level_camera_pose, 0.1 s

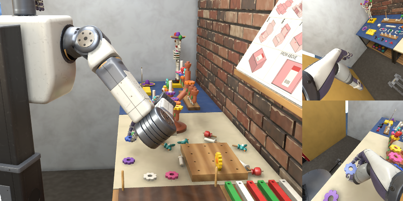R -88 534 1309, -48 87 -15, -30 0 95, 23, tips 16 20 124, 15 72 126, 6 43 71, -10 41 63, -21 40 56. L -565 13 1681, 0 100 0, -27 0 -96, 96, tips 15 12 123, 21 -106 124, 4 -106 125, -13 -107 122, -28 -104 102. Base. Camera 601, 0 28 96, 100 1 0
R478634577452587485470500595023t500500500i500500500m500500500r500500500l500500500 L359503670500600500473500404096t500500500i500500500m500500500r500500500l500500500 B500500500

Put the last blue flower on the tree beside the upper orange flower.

R488621584451586486473501596009t501509498i501492499m500500497r500500498l501499499
